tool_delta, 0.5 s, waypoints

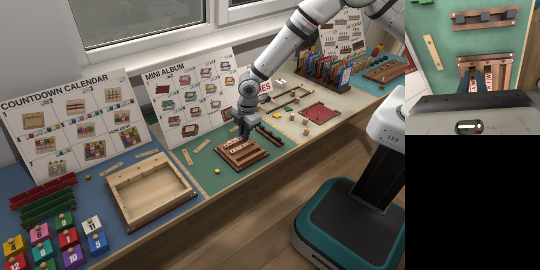R 141 634 728, 0 100 0, 56 0 -83, 15. Base. Camera 1416, -2 65 76, 100 3 0

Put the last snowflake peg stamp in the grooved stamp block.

R499500503500500500512 B500500500
